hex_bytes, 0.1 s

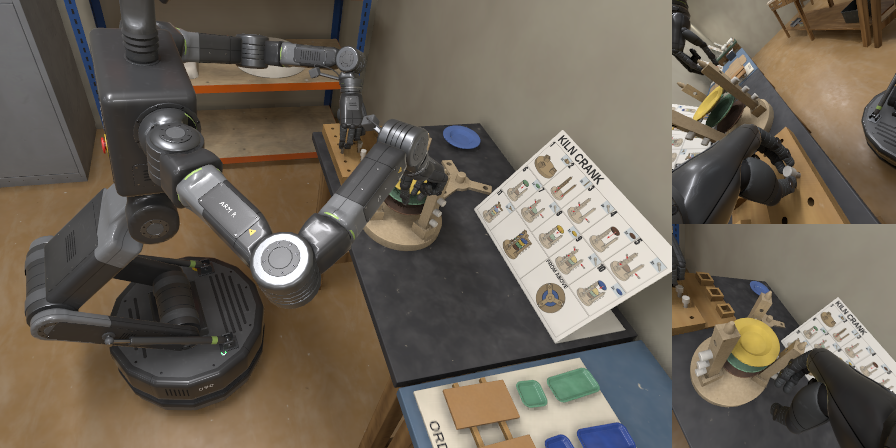R 241 667 726, 0 100 0, 78 0 63, 20, tips 15 29 124, 24 64 126, 6 64 126, -10 41 66, -22 39 59. L 110 797 1073, 1 100 0, -15 0 99, 10, tips 15 -33 125, 24 -59 126, 6 -57 126, -10 -40 66, -21 -39 59. Base. Camera 1669, 8 73 68, 99 -11 0

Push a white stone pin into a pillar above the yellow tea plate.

800800800800800800CA3800800800800800800800800800800800800800800800800800800800800800FFF8067CE7F17FA80F7FB8008117FA8018037E87FE8007ED800800800
